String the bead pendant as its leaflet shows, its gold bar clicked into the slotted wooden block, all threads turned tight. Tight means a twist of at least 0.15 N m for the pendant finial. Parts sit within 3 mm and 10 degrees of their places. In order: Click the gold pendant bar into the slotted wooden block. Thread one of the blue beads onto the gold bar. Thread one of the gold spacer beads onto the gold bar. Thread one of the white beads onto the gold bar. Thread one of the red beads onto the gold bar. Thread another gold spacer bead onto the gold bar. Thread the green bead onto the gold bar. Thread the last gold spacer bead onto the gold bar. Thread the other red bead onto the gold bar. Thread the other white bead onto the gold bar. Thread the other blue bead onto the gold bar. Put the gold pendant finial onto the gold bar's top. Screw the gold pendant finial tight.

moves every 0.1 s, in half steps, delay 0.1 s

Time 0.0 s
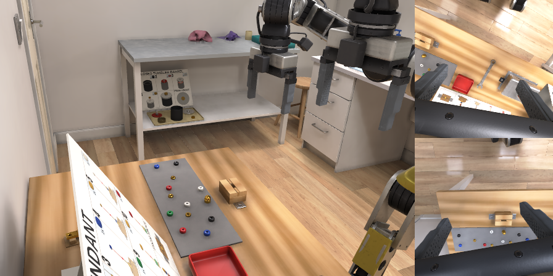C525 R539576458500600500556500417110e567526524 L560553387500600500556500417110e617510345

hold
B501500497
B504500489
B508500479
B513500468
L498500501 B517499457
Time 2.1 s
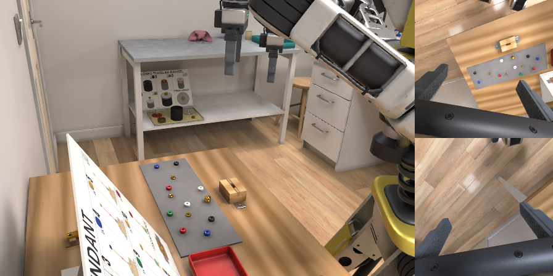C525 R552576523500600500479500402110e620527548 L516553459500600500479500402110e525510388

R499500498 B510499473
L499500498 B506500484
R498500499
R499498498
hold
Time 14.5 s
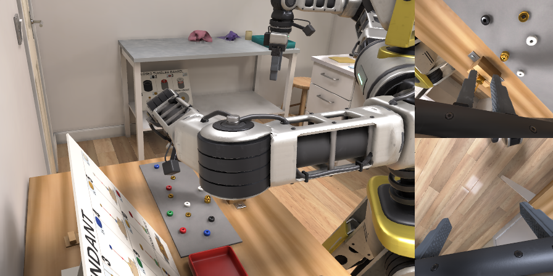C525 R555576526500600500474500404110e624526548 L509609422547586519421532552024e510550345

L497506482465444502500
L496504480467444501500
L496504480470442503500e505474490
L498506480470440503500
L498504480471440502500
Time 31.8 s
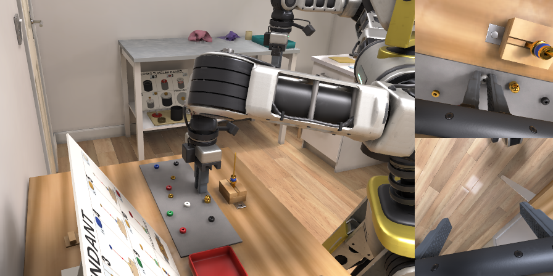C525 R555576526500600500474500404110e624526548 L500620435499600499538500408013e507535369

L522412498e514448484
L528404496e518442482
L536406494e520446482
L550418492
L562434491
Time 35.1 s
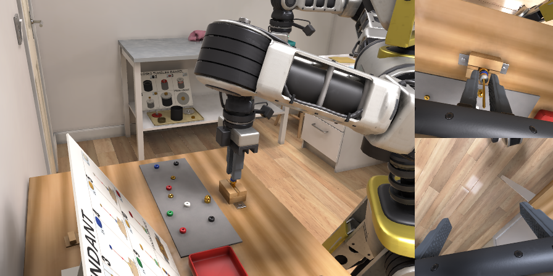C525 R555576526500600500474500404110e624526548 L519610431499600499538500408024e509526367

hold
L495496497
L481482493
L461472488
L435472490
L416488497
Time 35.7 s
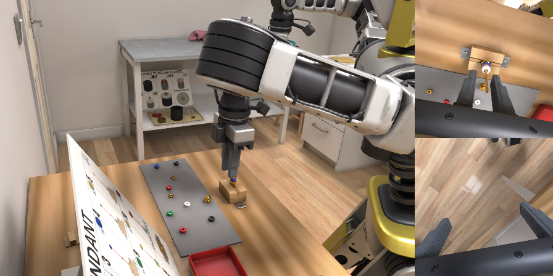C525 R555576526500600500474500404110e624526548 L513606430499600499538500408024e509526362

L407516510
L407538518e487532529
L408546520e486538539
L416542518e488538539
L435536512e493532527
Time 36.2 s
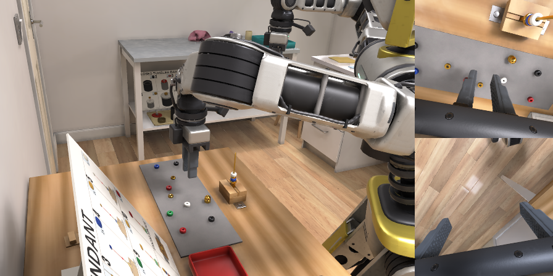C525 R555576526500600500474500404110e624526548 L487614434500600499538499408024e506535369

L456524506
L480512504
hold
hold
L500512500
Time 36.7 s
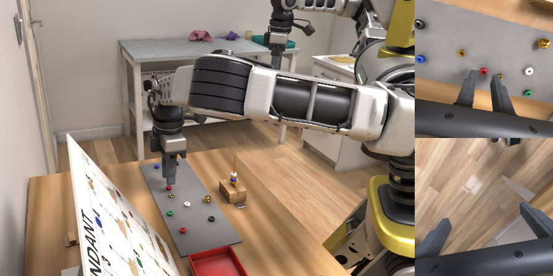C525 R555576526500600500474500404110e624526548 L481617435499600499538499408024e506538372

L498526501
L498530501
L500526500
L502516499
hold
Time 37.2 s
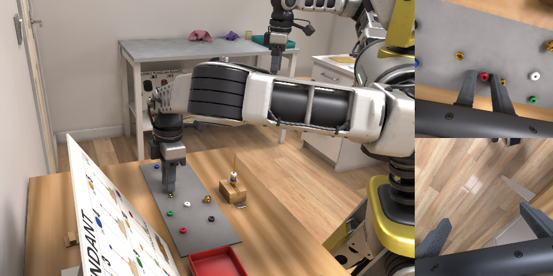C525 R555576526500600500474500404110e624526548 L481623435499600499538500408024e505541373

hold
L500500500500500500477
hold
hold
hold
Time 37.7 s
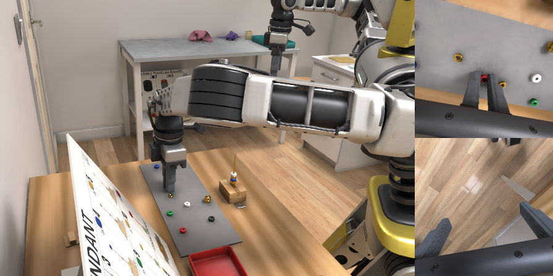C525 R555576526500600500474500404110e624526548 L481623435499600499538500408013e505541373

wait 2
L502480499
L508458500
L531442499e506460484
L556436499e510448478
L572436496e513446473
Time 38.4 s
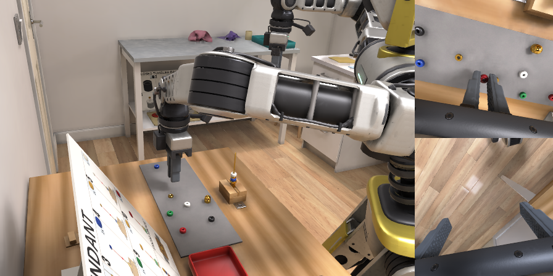C525 R555576526500600500474500404110e624526548 L487612435499600499538500408013e507534369

L581440493
L583442493
L583444493
L582446495
L578450496e517458493
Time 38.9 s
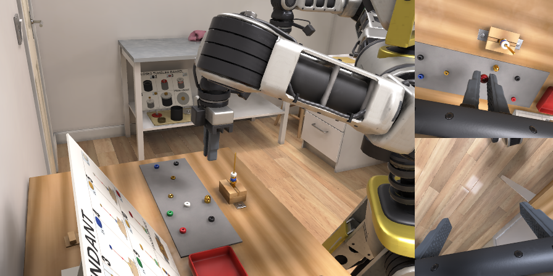C525 R555576526500600500474500404110e624526548 L509596432499600500538500408013e511522363

L563458496
L545470497
L522486498
hold
hold
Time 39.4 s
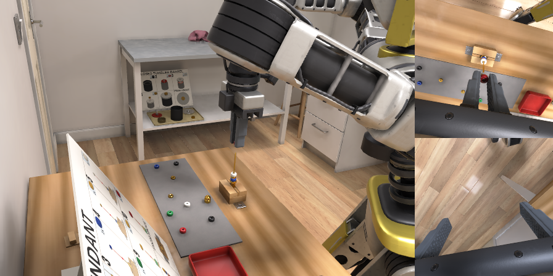C525 R555576526500600500474500404110e624526548 L519590432499600499538500408013e513517362

hold
L498512501
L498524501
L498524501
L500518500
L499514498
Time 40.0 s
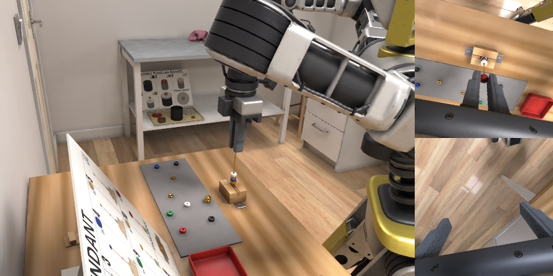C525 R555576526500600500474500404110e624526548 L519594432499600499538500408013e512519363

L500514500
L500520500
L500530500
L500544500
L500552500
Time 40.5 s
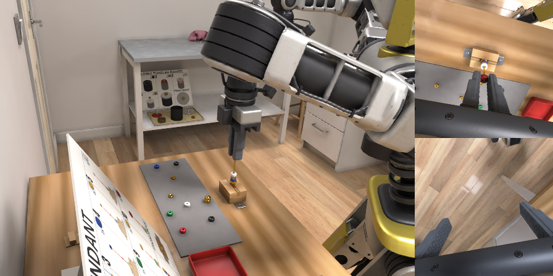C525 R555576526500600500474500404110e624526548 L519600432499600499538500408013e510522365

L500544500
L499530498e498508507
L500514500
L500504500
hold
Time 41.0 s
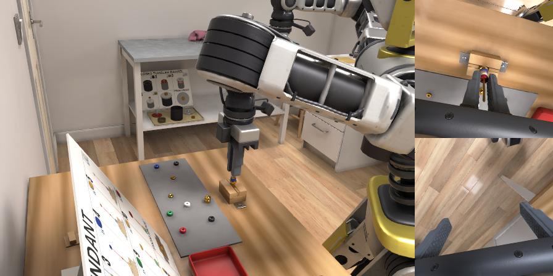C525 R555576526500600500474500404110e624526548 L519608432499600499538500408013e509525366

hold
L500500500
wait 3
L500500500500500500510
hold
hold
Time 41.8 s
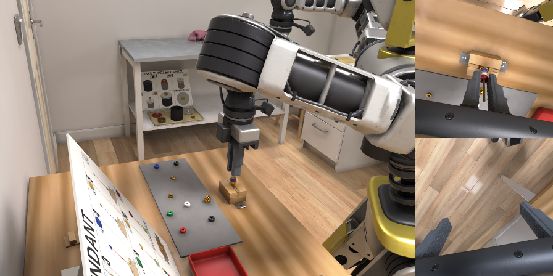C525 R555576526500600500474500404110e624526548 L519608431499600499538500408023e509525366

hold
L495494497
L481482493
L463474488
L439474482
L420490483
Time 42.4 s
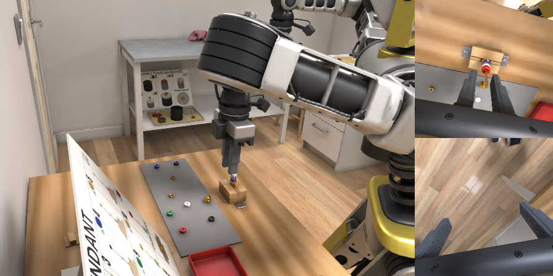C525 R555576526500600500474500404110e624526548 L513604430499600499538500407023e510524362

L412522490
L413548494e488534510
L413556494e488536516
L420548496
L438538495
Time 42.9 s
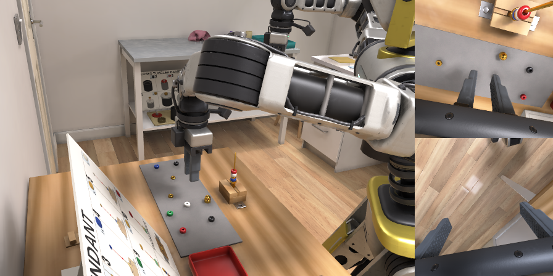C525 R555576526500600500474500404110e624526548 L490612427500600499538499408023e507533363

L460524497
L481510499
hold
hold
hold
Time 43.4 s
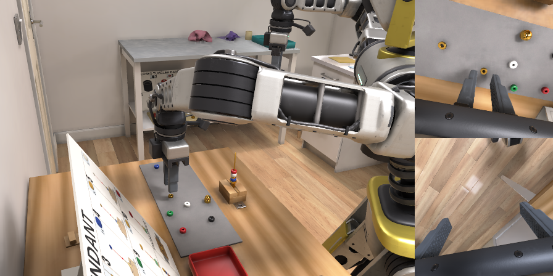C525 R555576526500600500474500404110e624526548 L483617427499600499538500408023e507536364

hold
L500514500
L500526500
L499532498
L499528498
L500518500
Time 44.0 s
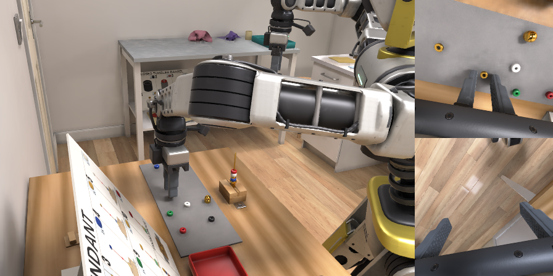C525 R555576526500600500474500404110e624526548 L483622427499600499538500408023e506539365

hold
hold
L502500499500500500477
hold
hold
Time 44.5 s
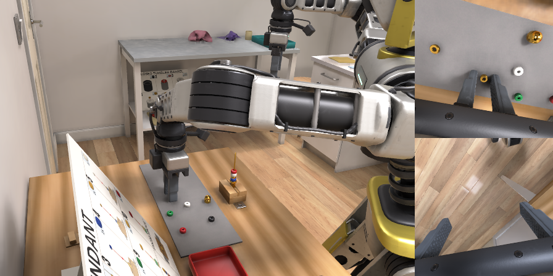C525 R555576526500600500474500404110e624526548 L483623427499600499538500408011e506540365

hold
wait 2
L500478500
L506456500
L526436505e509454489
L548426507
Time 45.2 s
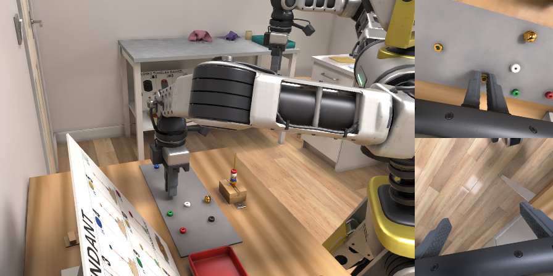C525 R555576526500600500474500404110e624526548 L485615427499600499538500408011e507535363

L561424510
L567428510
L572430511
L574432512
L581444512e518456503
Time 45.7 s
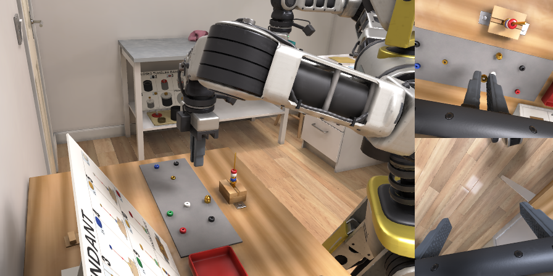C525 R555576526500600500474500404110e624526548 L503596430499600499538500408011e511522360

L582460512
L569478509
L550494507
L526500505
L509500502
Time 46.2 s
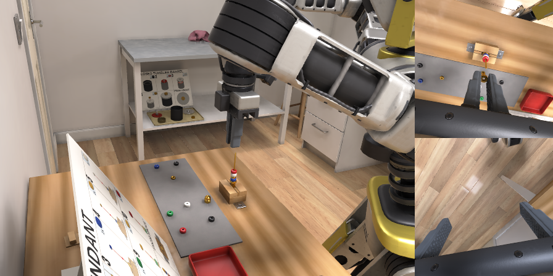C525 R555576526500600500474500404110e624526548 L519590431499600499538500408011e513516363

hold
L500502500
L500504500
L498514501
L498522499
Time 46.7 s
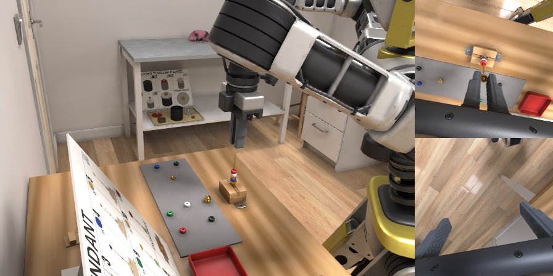C525 R555576526500600500474500404110e624526548 L519592432499600499538500408011e513517363

L498522499
L500516500
L500514500
L500514500
L500520500
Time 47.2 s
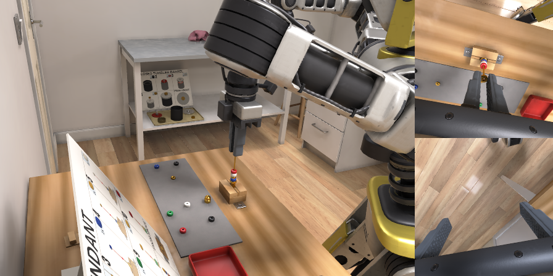C525 R555576526500600500474500404110e624526548 L519596431499600499538500408011e512519363

L500526500
L500538500
L500544500e493514510
L499536498
L500524500
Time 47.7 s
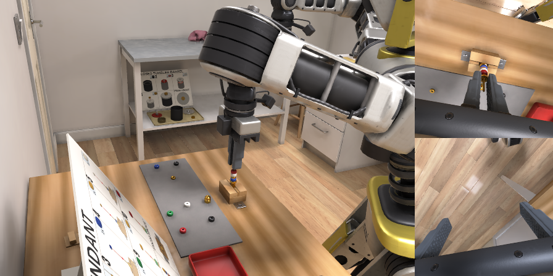C525 R555576526500600500474500404110e624526548 L519606431499600499538500408011e510523366

L500512500
hold
hold
L500500500
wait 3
L500500500500500500512
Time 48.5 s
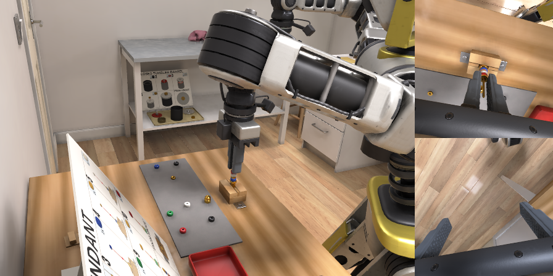C525 R555576526500600500474500404110e624526548 L519606431499600499538500408011e510523366

hold
hold
hold
L493498498
L476494490
L454494478
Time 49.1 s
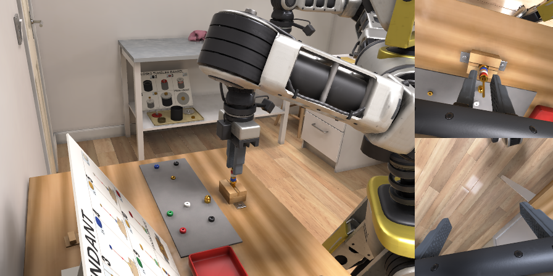C525 R555576526500600500474500404110e624526548 L518606431499600499538500407023e510524365

L433502461
L419512450
L418524447
L419534444e502524464
L422538445
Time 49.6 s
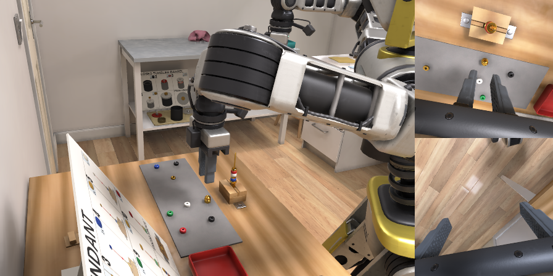C525 R555576526500600500474500404110e624526548 L499609420500600499538500408023e510529353

L430536451
L445528462
L464520477
L485510490
hold
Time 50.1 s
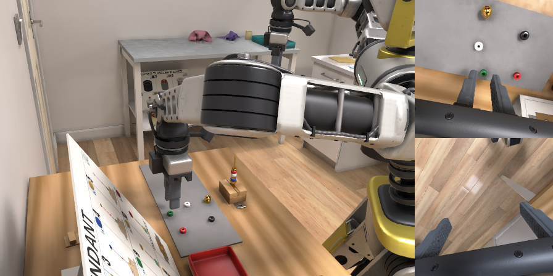C525 R555576526500600500474500404110e624526548 L484617410499600499538500408023e510534349

hold
hold
hold
L499512502
L499526502
L498532501
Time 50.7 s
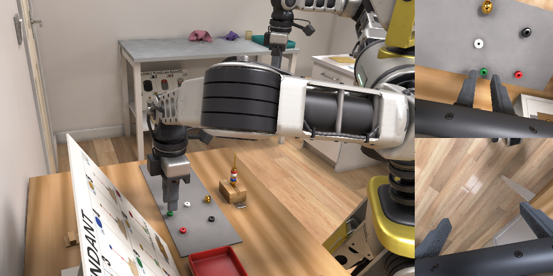C525 R555576526500600500474500404110e624526548 L484619410499600499538500408023e510536349

L500526500
L499516498
hold
hold
L500500500500500500477
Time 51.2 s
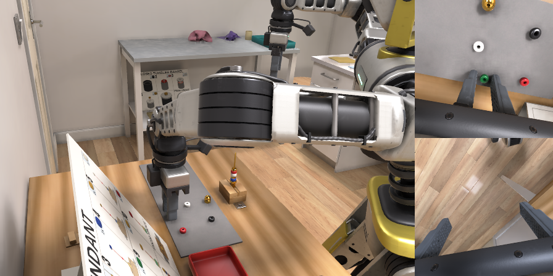C525 R555576526500600500474500404110e624526548 L484623410499600499538500408023e509538350

hold
hold
hold
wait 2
L502478501
L508456506e506472498
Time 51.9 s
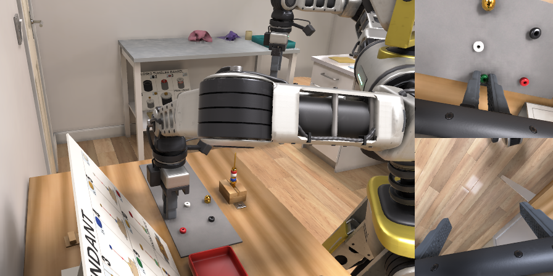C525 R555576526500600500474500404110e624526548 L484622410499600499538500408013e509537350

L528440519
L553436533
L567438543
L573442546
L576444547e506458527
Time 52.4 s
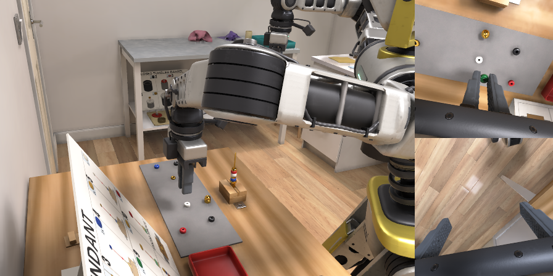C525 R555576526500600500474500404110e624526548 L496607417499600499538500408013e511527352

L576446547e506458534
L574446547e506460536
L569450545e507464538
L556460536
L540472524
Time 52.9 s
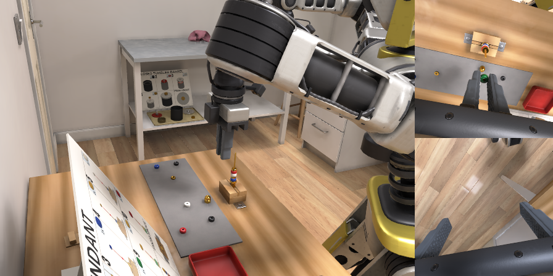C525 R555576526500600500474500404110e623526548 L515593429499600499538500407013e513517361

L522486512
hold
L500500500
hold
L498502501
L498512501
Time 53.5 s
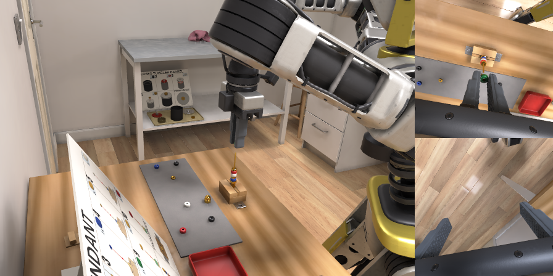C525 R555576526500600500474500404110e624526548 L519590432499600499538500408013e513516363

L498522499
L498522499
L498516501
L500512500
L500514500
